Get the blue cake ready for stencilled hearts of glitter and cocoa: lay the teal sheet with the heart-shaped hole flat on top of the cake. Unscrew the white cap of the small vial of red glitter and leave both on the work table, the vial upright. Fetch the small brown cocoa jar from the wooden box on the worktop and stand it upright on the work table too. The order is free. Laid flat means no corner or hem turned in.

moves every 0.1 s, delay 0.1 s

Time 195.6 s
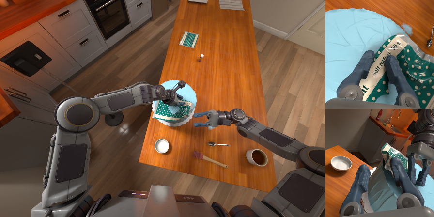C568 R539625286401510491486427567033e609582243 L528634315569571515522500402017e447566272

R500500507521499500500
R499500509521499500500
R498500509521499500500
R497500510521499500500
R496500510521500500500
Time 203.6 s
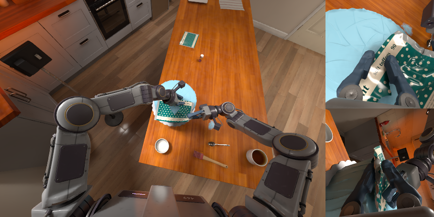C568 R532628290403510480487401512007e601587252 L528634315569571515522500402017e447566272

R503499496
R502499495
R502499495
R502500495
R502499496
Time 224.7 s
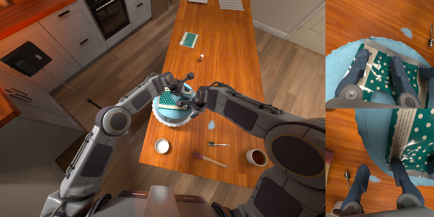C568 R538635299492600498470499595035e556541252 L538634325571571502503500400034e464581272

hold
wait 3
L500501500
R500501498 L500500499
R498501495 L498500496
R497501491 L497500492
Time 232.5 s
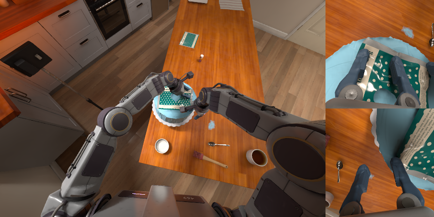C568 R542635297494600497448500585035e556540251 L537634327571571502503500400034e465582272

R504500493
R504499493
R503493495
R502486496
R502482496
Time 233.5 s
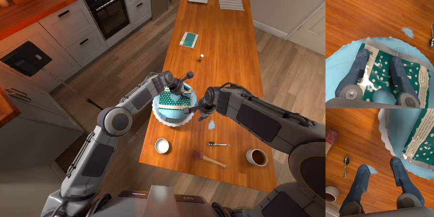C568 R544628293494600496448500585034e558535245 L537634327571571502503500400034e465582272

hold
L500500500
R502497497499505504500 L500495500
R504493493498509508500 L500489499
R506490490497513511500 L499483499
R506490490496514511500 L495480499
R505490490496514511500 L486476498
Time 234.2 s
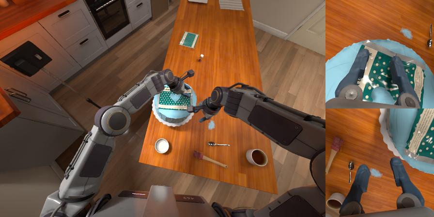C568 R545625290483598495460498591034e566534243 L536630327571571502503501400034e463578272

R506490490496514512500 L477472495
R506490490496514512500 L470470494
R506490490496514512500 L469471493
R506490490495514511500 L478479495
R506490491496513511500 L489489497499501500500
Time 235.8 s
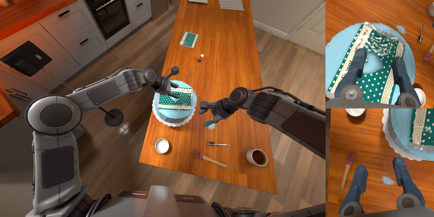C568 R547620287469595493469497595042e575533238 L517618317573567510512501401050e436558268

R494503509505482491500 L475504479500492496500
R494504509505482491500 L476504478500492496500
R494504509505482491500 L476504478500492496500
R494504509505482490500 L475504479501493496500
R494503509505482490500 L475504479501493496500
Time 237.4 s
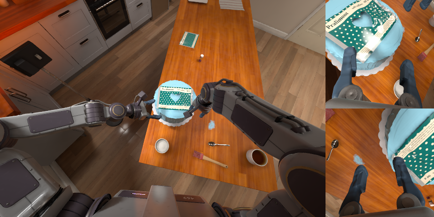C568 R542623296500600500422500563042e551533243 L495621298577556530536500407072e408556256

B515505493
B521507490
B527509486
B532512484
B538514481
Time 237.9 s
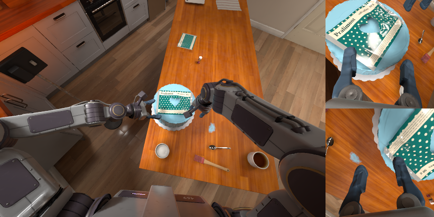C569 R540623296500600500423500564042e548533245 L493621299578556528534500406072e406556261

B543515479
B547516477
B551518474
B556519472
B560520470
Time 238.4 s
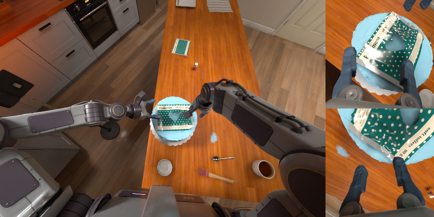C569 R540623297500600500423500564042e549533247 L493621300578556529535500406072e406557263

B563521469
B565522468
B567523467
B569523466
B570523465
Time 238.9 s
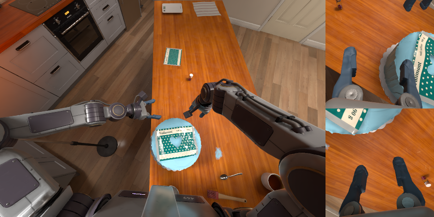C569 R544626302500600500424500566042e551535252 L497624306578556527532500405072e409559272

B571524465
B571524465
B570524465
B569523466
B567522467
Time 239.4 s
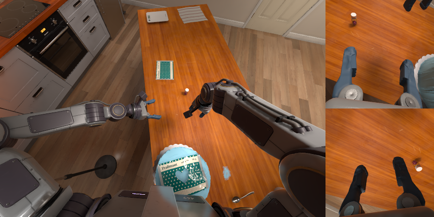C568 R541621301500600500425500566042e548531251 L494619305578556527532500405072e406555271

B565522468
B563521469
B560520470
B556519472
B551518474
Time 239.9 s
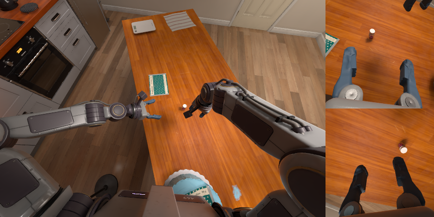C568 R541625300500600500424500565042e549534249 L494623304578556527533500406072e406558268

B547517476
B543515479
B538513481
B532511484
B526509487
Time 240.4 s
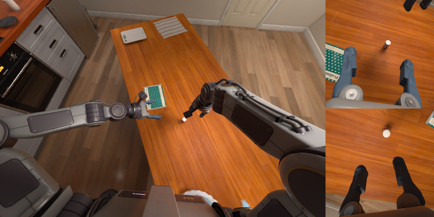C569 R541625297500600500424500565042e549535244 L495623301578556527533500405072e407558262

B521508490
B515506492
B509503495
hold
hold
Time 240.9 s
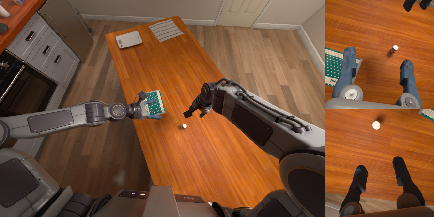C568 R543623297500600500423500564042e552532244 L497621300578556528534500406072e409556259

hold
hold
hold
R494519492 L514516495500503497500
R488538485 L528533490501507495500
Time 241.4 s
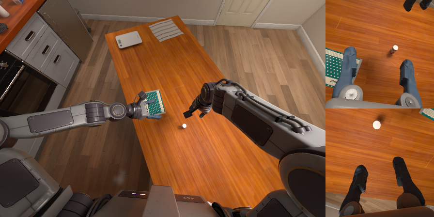C568 R543624296500600500423500564042e552533244 L497622299578556528534500406072e410557260

R484553479 L538545486501510493500
R484552479 L540547484502510492500
R488536484 L539548484502510491500
R494518491 L538550484502511490488
L535552486502512490500
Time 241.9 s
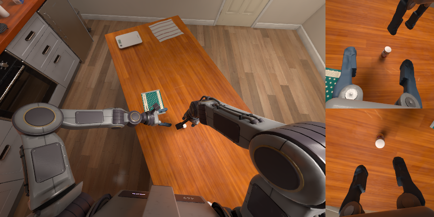C568 R537642289500600500423500564042e548539251 L514642293587546516519499402072e423576274

L529555488502513489500
L519558491502514488500
L510557494502515488500
L503541496501511491500
hold
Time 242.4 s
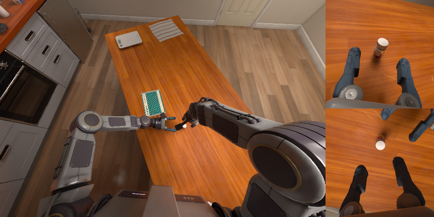C568 R537642289500600500423500564042e548539251 L522665290595531498498500400060e434603275

L499506499
hold
hold
R499522500 L515510500501500500486
R498543500 L528520499
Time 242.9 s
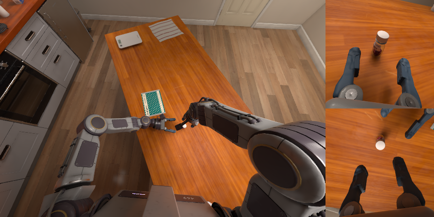C568 R537646289500600500423500564042e548540252 L524668290596529497496500400060e435606274

R498554500 L536521498500500500500
R499550499 L533516498
R498540500 L528509499
R499532500 L525505499
R500520500 L518502499
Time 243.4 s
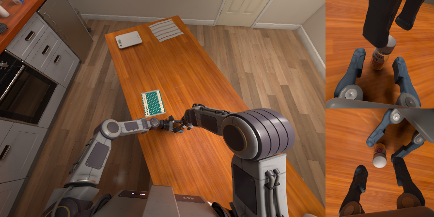C568 R536664289500600500423500564042e546554262 L537674289596529496496500400046e447614271

L509501500
R500502500
L500500501500499500472
hold
L500500500
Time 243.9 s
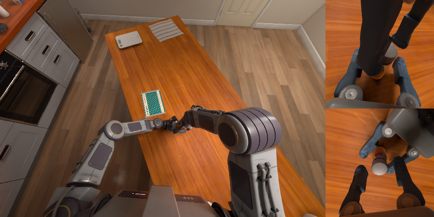C568 R536666289500600500423500564042e546556263 L539674289596529497497500400042e449615271

hold
hold
hold
hold
hold
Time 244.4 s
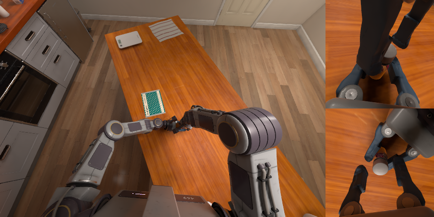C568 R536666289500600500423500564042e545556263 L539674289596529497497500400022e449615271

L500500500500500500494
hold
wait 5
R500500501500500500460 L500500500500500500490
R500500501500500500460
R500500501500500500460
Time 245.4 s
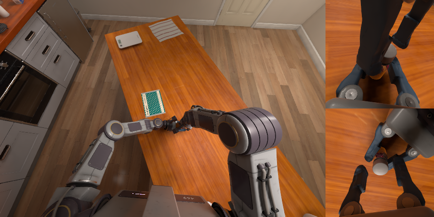C568 R536666289500600500423500564041e546556263 L539674289596529497497500400022e449615271

R500500500500500500461
hold
hold
hold
hold
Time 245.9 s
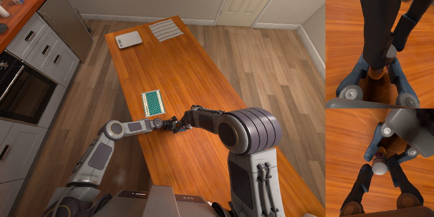C568 R536666289500600500423500564024e546556263 L539674289596529497497500400022e449615271

R500500500500499500500
R500500500500492500500
R500500500500483500500e503501501
R500500500500466500500
R500500500500452500500e501500500
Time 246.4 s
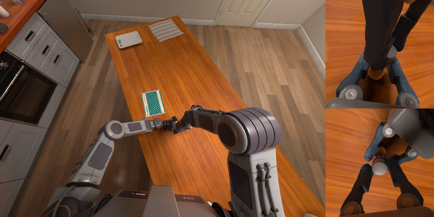C568 R536666289500600500416500554023e546556263 L539674289596529498498500400022e449615271

R500500500500442500500e500500500
R500500500500439500500e500500500
R500500500500439500500e501500500
R500500500500439500500e499500500
R500501500500439500500e500500500
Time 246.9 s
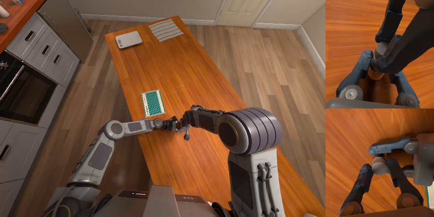C568 R536666289500600500404500471023e546556263 L539674289596529497497500400022e449615271

R500501500500439500500e499500500
R500501500500439500500e499501500
R500501500500439500500e501501501
R500501500500438500500e503501501
R500501500500439500500e501501501
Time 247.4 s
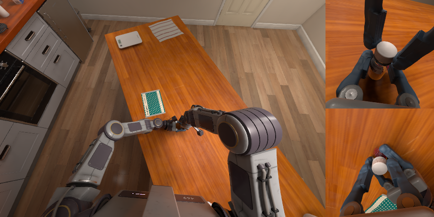C568 R536666289500600500474500403023e546556263 L539674289596529497497500400022e449615271

R500501500500439500500e501501501
R500501500500439500500e499501500
R500501500500438500500e500501500
R500502500500442500513e499501500
R500502500500459500500
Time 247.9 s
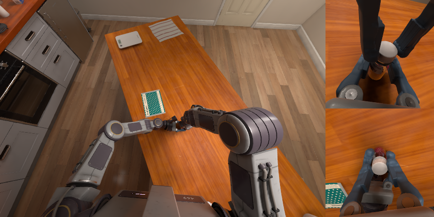C568 R536666289500600500554500416023e546556263 L539674289596529497497500400022e449615271

hold
hold
hold
hold
R500499500501503500500
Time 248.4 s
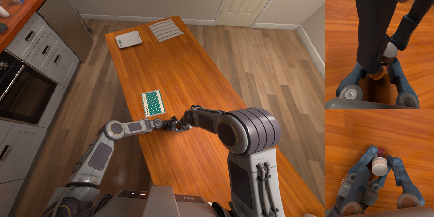C568 R536666289500600500574500433036e545556263 L539674289596529497497500400022e449615271

R500500500501521500500
R500500500500542500500
R500500500500557500500
R500500500500563500500e521504504
R500500500500564500500
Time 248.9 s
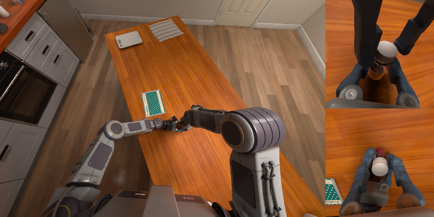C568 R536666289500600500534500406036e550557264 L539674289596529497497500400022e449615271

R500500500500564500500
R501500500500564500500
R500500500500564500500
R500500500500564500500
R500500500500564500500
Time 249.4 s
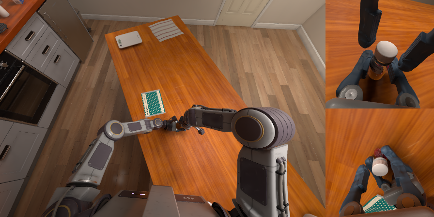C568 R536666289500600500441500419036e558559265 L539674289596529497497500400022e449615271

R500500500500564500500
R500500500500564500500
R500500500500564500500
R500500500500564500500e517512503
R500500500500564500500
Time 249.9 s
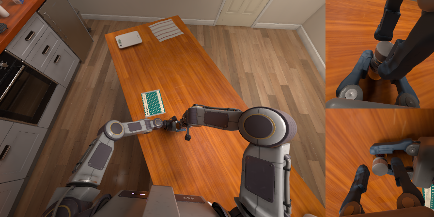C568 R536666289500600500401500512036e564563266 L539674289596529497497500400022e449615271

R500500500500560500500
R500501500500542500500
hold
R500500500500507500500
R500500500500501500464
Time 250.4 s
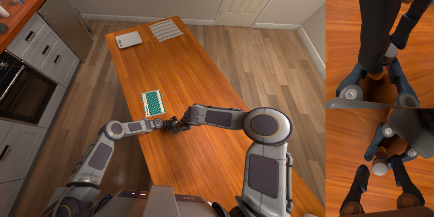C568 R536667289500600500423500564036e568567267 L539674289596529497497500400022e449615271

hold
R500500500
hold
hold
hold
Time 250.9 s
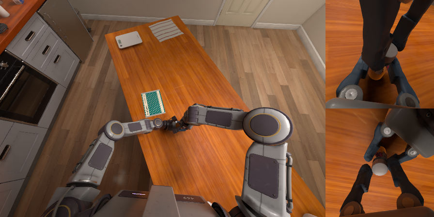C568 R536666289500600500423500564024e568567267 L539674289596529497497500400022e449615271

hold
hold
R500500500500497500500
R500500500500479500500
R500500500500458500500
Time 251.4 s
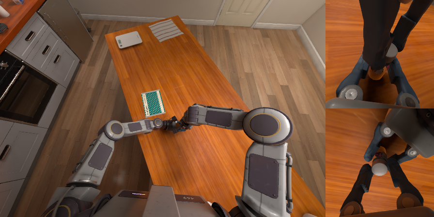C568 R536667289500600500421500562023e567566267 L539674289596529497497500400022e449615271

R500500500500443500500
R500500500500437500500
R500500500500436500500
R500500499500436500500
R500500499499436500500
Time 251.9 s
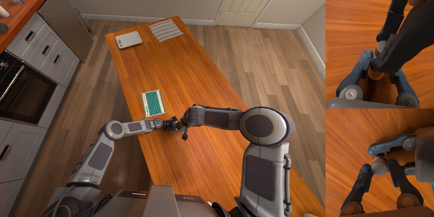C568 R536666289500600501402500481023e562562266 L539674289596529497497500400022e449615271

R501500499499436500500e487494498
R501500499499436500500
R501501499500436500500
R501501499500436499500
R500501500500436499500
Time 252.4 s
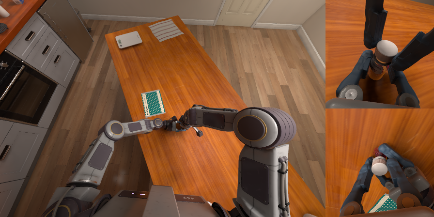C568 R536666289499600500460500408023e555558265 L539674289596529497497500400022e449615271

R500501500500436499500
R500501500500436500500
R501501500500436500500
R501500500500440500500e485498497
R501498500500458500500
